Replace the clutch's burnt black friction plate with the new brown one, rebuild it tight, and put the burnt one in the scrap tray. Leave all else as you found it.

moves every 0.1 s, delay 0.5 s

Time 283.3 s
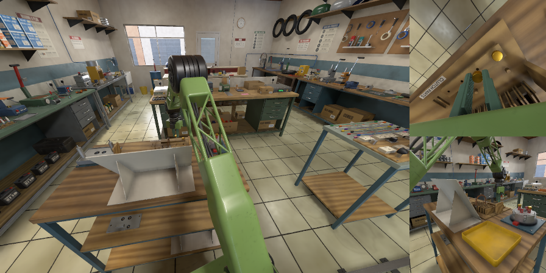C531 R446643474500600500595500469020e485515386 E478532

R500512500
R500510500
R500508500
R500508500
hold
hold
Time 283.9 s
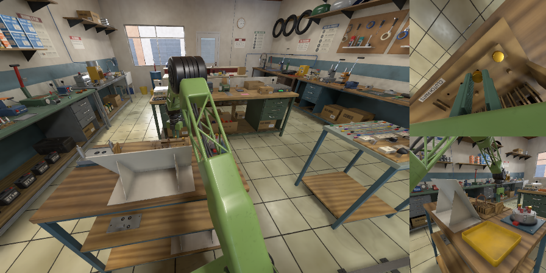C532 R446646474500600500595500470020e485517387 E478532

hold
R500500500500500500510
R500500500500500500508
hold
hold
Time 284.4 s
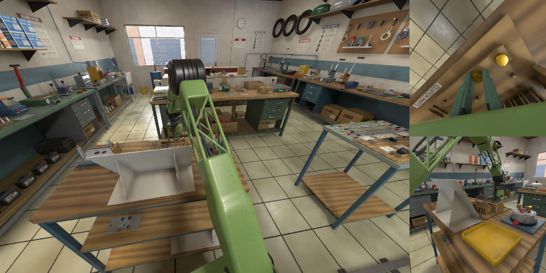C531 R446649474500600500595500470020e484518389 E478532

R500495500500502500500
R500484500500505500500
R503474499500512500500
R507469499500521500500
R513469498500527500500
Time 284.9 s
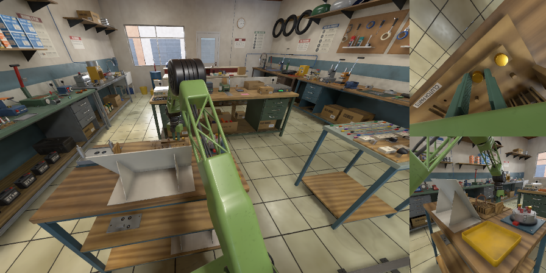C531 R446649474500600500595500470028e484518389 E478532

R519470497500529500500
R526474496500531500500
R533479495500533500500
R539483494500534500500
R542487493500536500500
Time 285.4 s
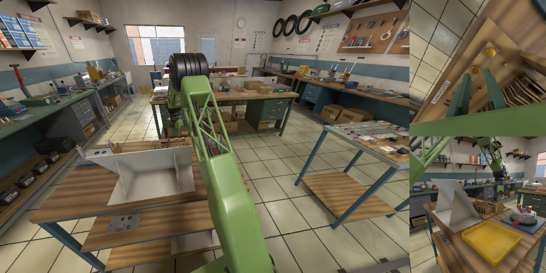C531 R450634473500600500579500439028e488512383 E478532

R545491493499538500500
R546494493499538500500
R547497493500538500500
R548498492500539500500
R548500492500539500500
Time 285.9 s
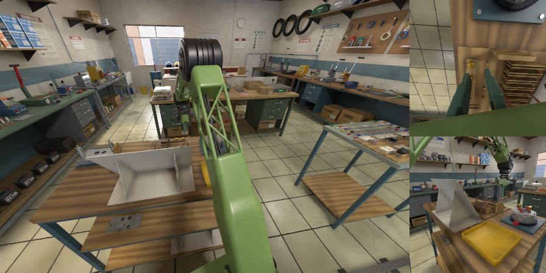C531 R467625471500600500533501406028e500502377 E478532

R547501493500539499500
R547500493500539499500
R548502493499539500500
R545502493500536500500
R540502494500533499500
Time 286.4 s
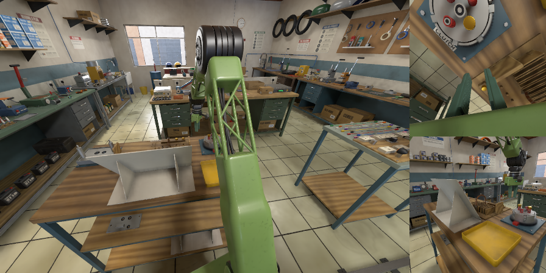C532 R493623467499600500461500408028e514496372 E478532

R531504494500526499500
R522505497500518500500
R512504498500511500500
hold
hold
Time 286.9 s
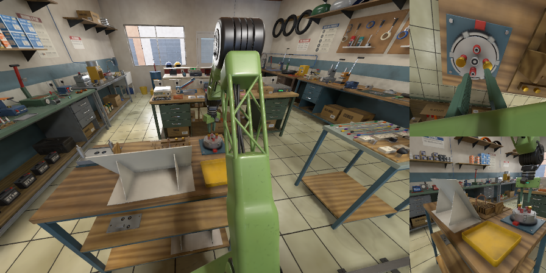C531 R517624463499600501411500454028e527493370 E478532

hold
hold
R500506500
R500513501
R499514501
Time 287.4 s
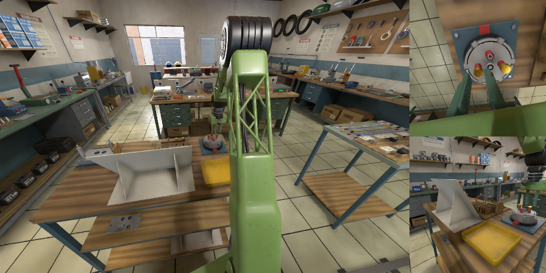C531 R523626462500600501404500471028e530493370 E478532

R499510500
R500504500
hold
R500500500
hold
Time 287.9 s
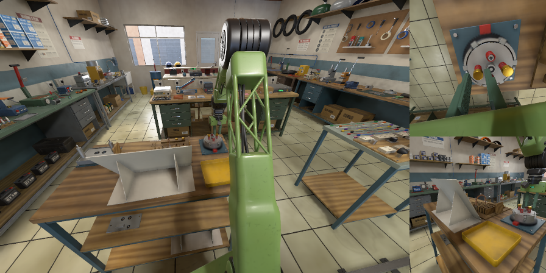C532 R523630462500600500404500471028e529494372 E478532

R500500500500500500472
hold
hold
hold
R500500500500497500500
R500500500500483500500
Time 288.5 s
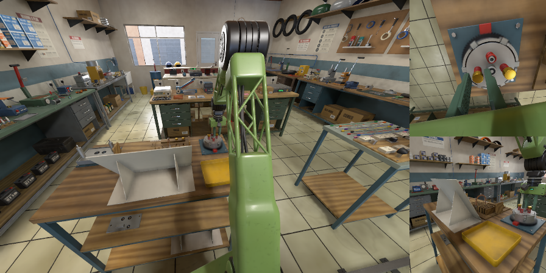C532 R523631462500600501404500471027e529495372 E478532

R500500500500468500500
R500500500500461500500
R500500500500460500500
R500500500500460500500
R499500500500460500500
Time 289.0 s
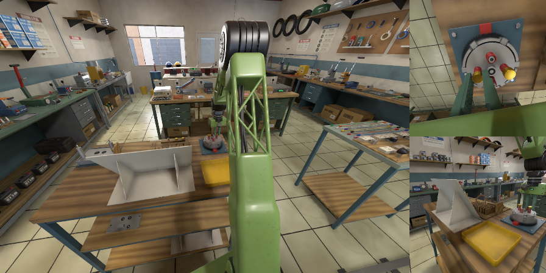C532 R523631462500600501406500467020e529495372 E478532

R499500499500460500500
R499500499500460500500
R500500500499459500500
R500500500499459500500
R499500500500459500500
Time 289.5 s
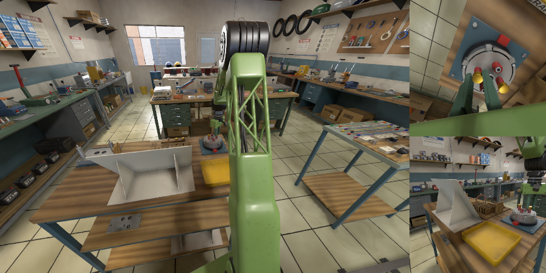C531 R523631462499600501451500413020e529495373 E478532

R499500499500459500500
R499500499500458500500
R500500499500458500500
R500500499499459500500
R500500499499459500500
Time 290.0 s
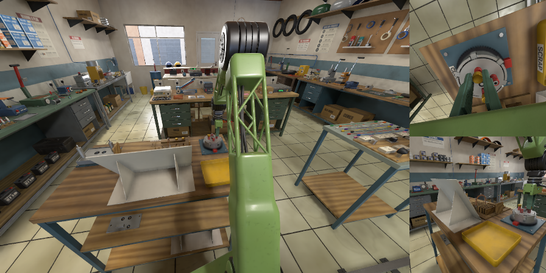C532 R523631462500600500525500403020e529495373 E478532

R500500499500458500500
R500500499500458500500
R500500499499459500500
R500500499499459500500
R500500499500458500500
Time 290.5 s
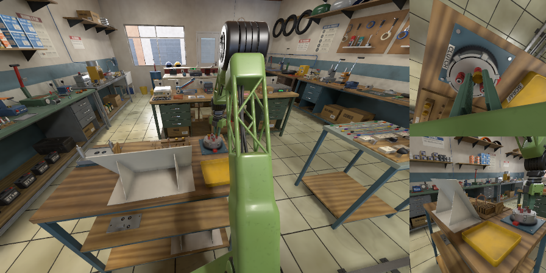C532 R523631462500600500586500449020e529495373 E478532

R500500499500458500500
R500500499499459500500
R500500500499459500500
R501500500500459500500
R501500500500460500500
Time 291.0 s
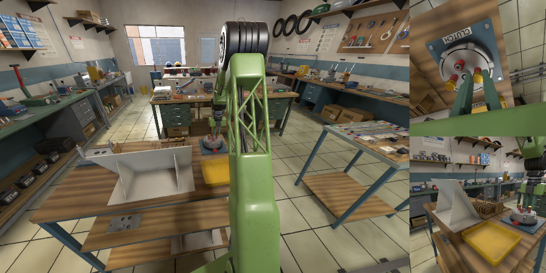C532 R523631462500600500597500525020e529495373 E478532

R500500500500460500500
R500500500500459500500
R501500500500459500500
R501500500500459500500
R500500500500460500500
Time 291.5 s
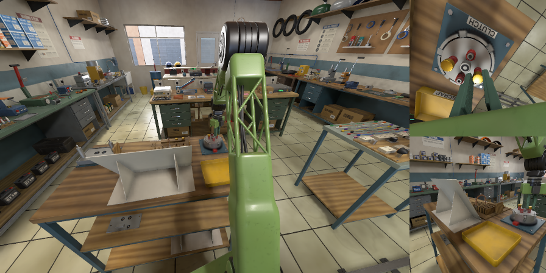C531 R523631462500600500552500586020e529495373 E478532

R500500500500460500500
R500500500500459500500
R501500500501459500500
R500500500501459500500
R500500500500460500500
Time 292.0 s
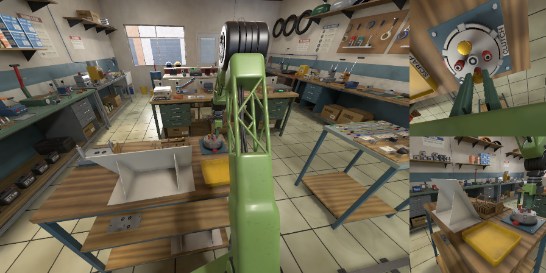C531 R523631462500600500478500597020e529495373 E478532

R500500501500463500500
R500500501500477500500
R500500500500492500500
hold
R500500500500500500500
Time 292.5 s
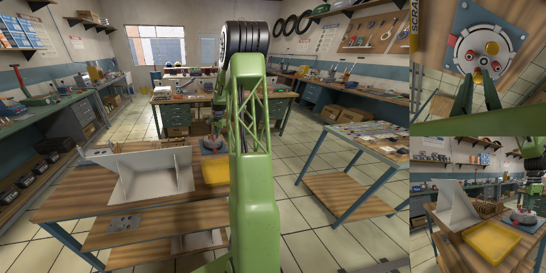C531 R523631462500600501416500555020e529495372 E478532

R500500500500500500510
R500500500500500500508
hold
hold
R500500500500503500500
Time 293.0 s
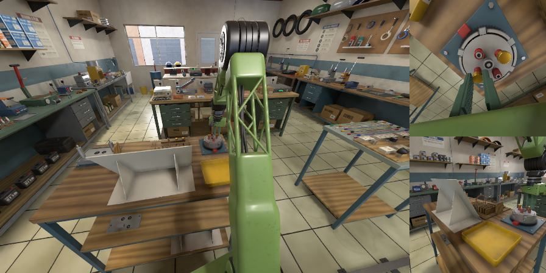C531 R523631462500600501404500529020e529495372 E478532

R500500500500517500500
R500500500500533500500
R500500500500540500500
R500500500500541500500
R500500500500541500500
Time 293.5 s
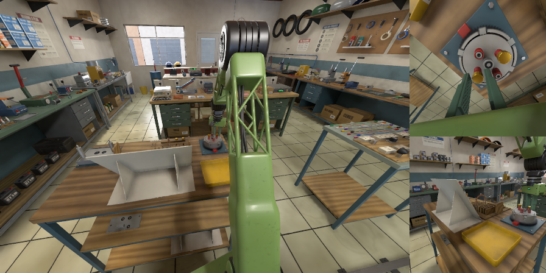C531 R523631462500600501405500530028e529495372 E478532

R500500500500541500500
R500500500500541500500
R500500500500541500500
R500500500500541500500
R500500500500541500500
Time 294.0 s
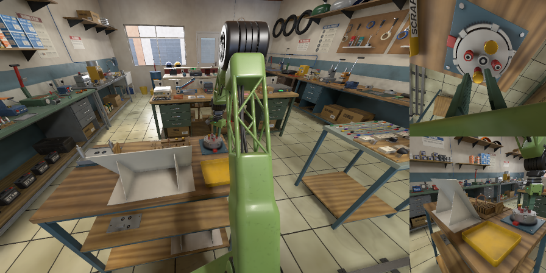C531 R523631462500600500441500581028e529495372 E478532

R500500500500541500500
R500500500500541500500
R500500500500541500500
R500500500500542500500
R500500500500542500500
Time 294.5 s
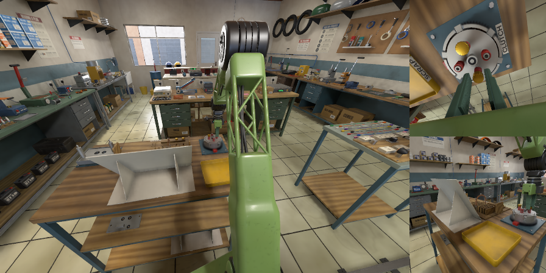C531 R523631462501600500514500599028e529495373 E478532

R500500500500541500500
R500500500500541500500
R500500500500541500500
R500500500500541500500
R500500500500541500500
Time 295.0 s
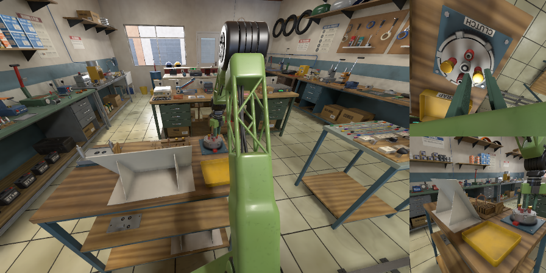C531 R523631462500600500580500560028e529495373 E478532

R500500500500541500500
R500500500500541500500
R500500500500541500500
R500500500500541500500
R500500500500541500500
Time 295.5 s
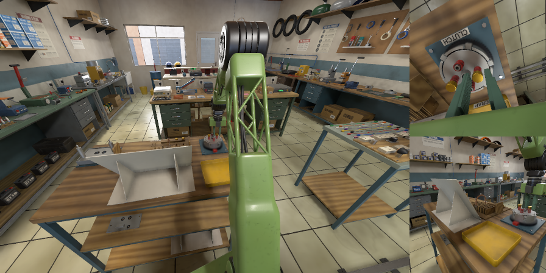C531 R523631462500600499599500487028e529495373 E478532

R500500500500541500500
R500500500500541500500
R500500500500541500500
R500500500500541500500
R500500500500541500500
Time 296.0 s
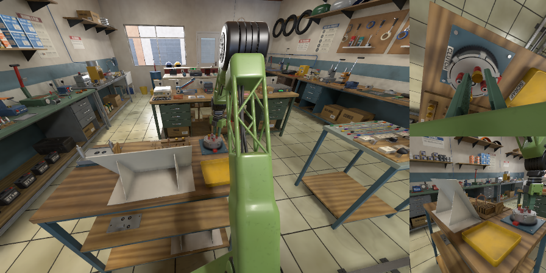C531 R523631462500600499562500421028e529495373 E478532

R500500500500541500500
R500500501501540500500
R500500501501540500500
R500500500500540500500
R500500499499541500500
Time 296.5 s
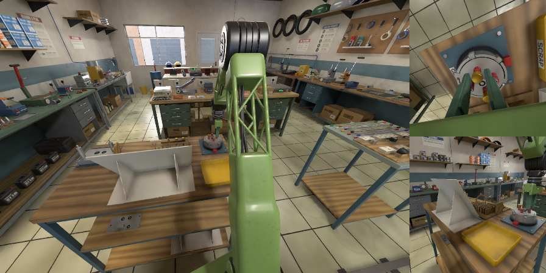C531 R523631462499600500489499401028e530495373 E478532

R500500500500541500500
R500500500500541500500
R500500500499532502500
R501500500500515502500
hold
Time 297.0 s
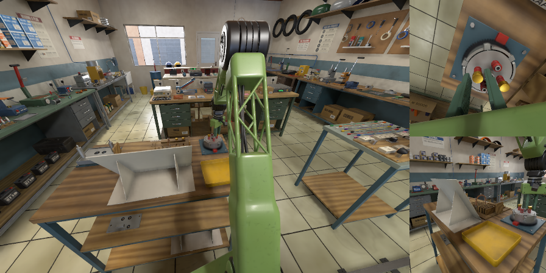C531 R523631462499600501423500436028e530495372 E478532

R500500500500500500500
R500500500
R500500500500500500472
hold
hold
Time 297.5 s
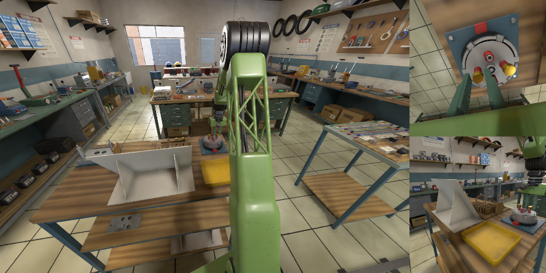C532 R523631462498600501402498483028e530495372 E478532

hold
hold
hold
R500499500500494498500
R499499500500478498500
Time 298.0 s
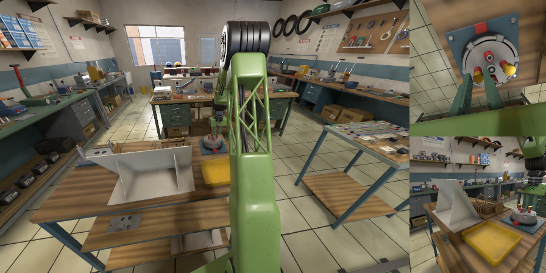C532 R523631462498600501401498483020e530495372 E478532

R499499500500464499500
R500500500500459500500
R500500500500459500500
R500500500500459500500
R500500500500459500500
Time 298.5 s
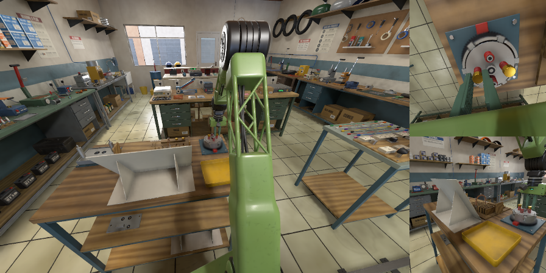C532 R523631462500600501405500469020e530495372 E478532

R500500500500459500500
R500500500500459500500
R499500500500458500500
R499500500500458500500
R500500499500459500500
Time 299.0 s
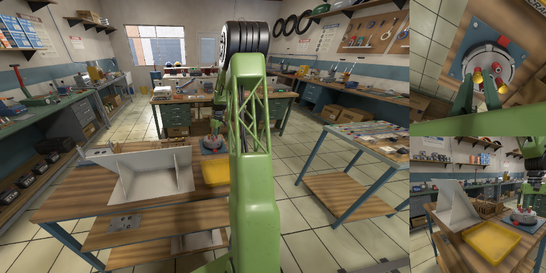C531 R523631462499600500454500411020e530495373 E478532

R500500499500459500500
R500500499500459500500
R499500500500459500500
R499500500500459500500
R500500500500459500500
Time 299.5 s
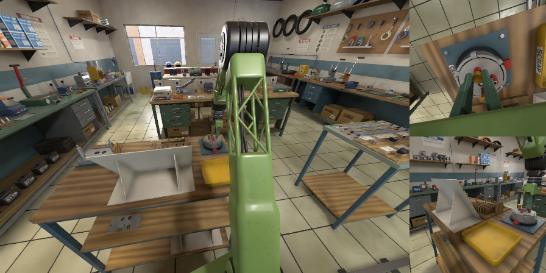C532 R523631462500600500530500404020e529495373 E478532

R500500500500459500500
R500500500500459500500
R500500500500459500500
R500500500500459500500
R500500500500459500500
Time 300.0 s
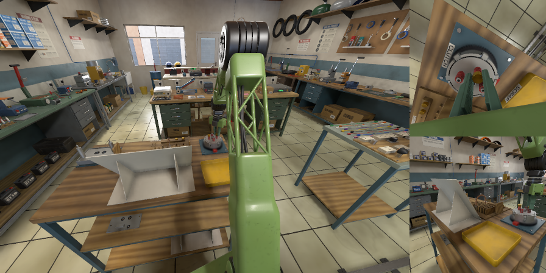C532 R523631462500600500588500452020e529495373 E478532

R500500500500458500500
R500500500500458500500
R500499500500459500500
R500499500500459500500
R500499500500459500500
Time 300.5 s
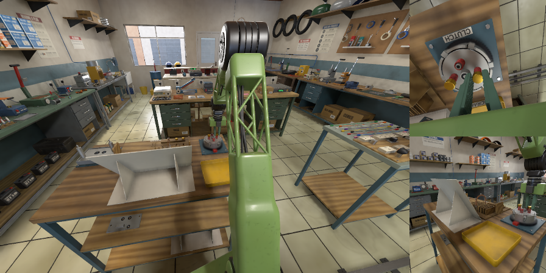C531 R523631462501600500596500527020e529495373 E478532

R500499500500459500500
R500499500500459500500
R500500500500459500500
R501500500500459500500
R501500500500459500500
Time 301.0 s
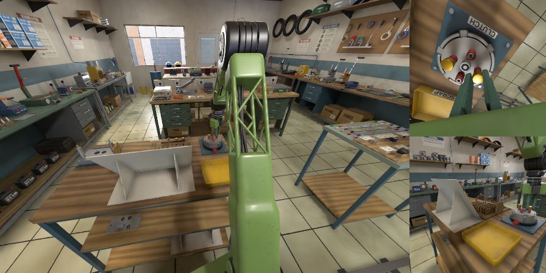C532 R523631462501600500549500587020e529495373 E478532

R500499500500458500500
R500499500500458500500
R500499500500459500500
R500500500500460500500
R500500500500460500500
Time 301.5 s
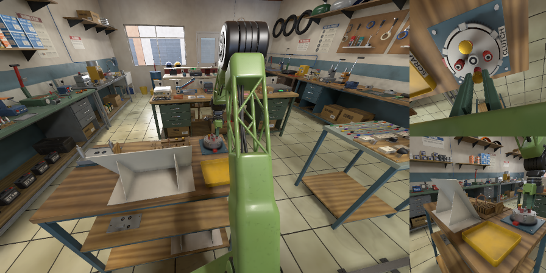C531 R523631462500600501474500597020e529495372 E478532

R500500500500461500500
R500500500500474500500
R500500500500490500500
hold
hold
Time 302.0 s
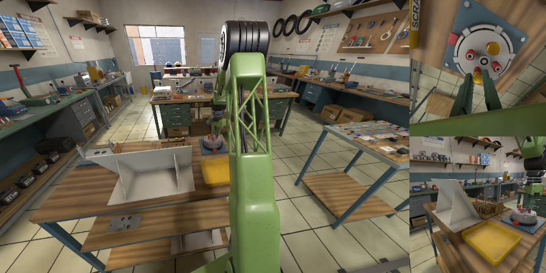C531 R523631462500600501414500551020e529495372 E478532

R500500500499500500510
R500500500499500500508
R500500500500500500500
hold
R500500500500506500500
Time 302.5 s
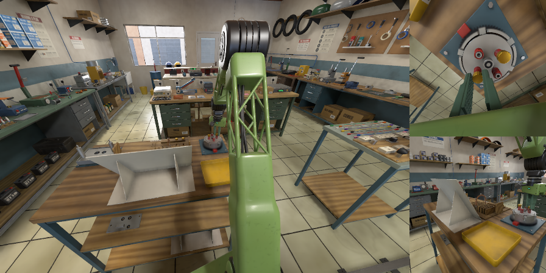C531 R523631462500600501404500530020e529495372 E478532

R500500500500522500500
R500500500500536500500
R500500500500541500500
R500500500500541500500
R500500500500541500500
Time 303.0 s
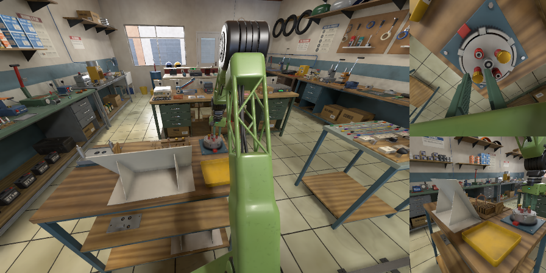C532 R523631462500600500406500533028e529495372 E478532

R500500500500541500500
R500500500500541500500
R500500500500541500500
R500500500500541500500
R500500500500541500500
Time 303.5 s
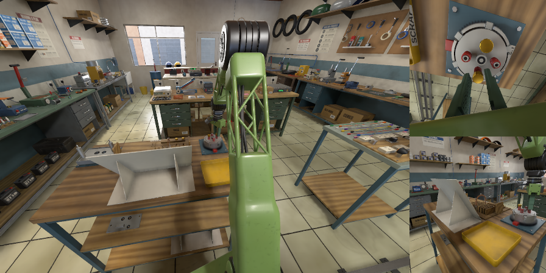C531 R523631462500600501451500587028e529495372 E478532

R500499500500541500500
R500500500500541500500
R500500500500541500500
R500500500500541500500
R500500500500541500500
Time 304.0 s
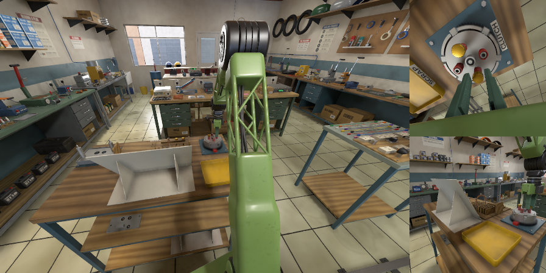C531 R523631462500600500527499596028e529495372 E478532

R500500500500541500500
R500500500500542501500
R500500500500542501500
R500500500500541500500
R500500500500541500500
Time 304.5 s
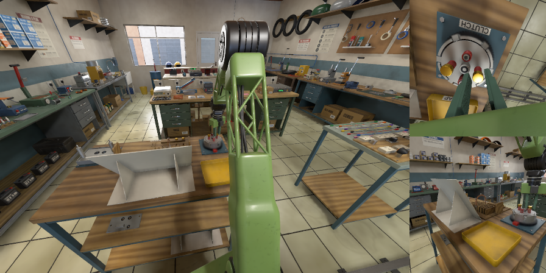C531 R523631462501600500586499550028e529495372 E478532

R500500500500541500500
R500500500500541500500
R499500500500541500500
R500500500500541500500
R500500500500541500500
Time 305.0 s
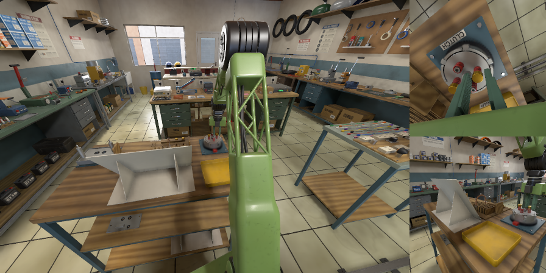C531 R523631462500600500597500475028e529495373 E478532

R500500500500541500500
R500500500500541500500
R500500500500541500500
R500500500500541500500
R500500500500541500500
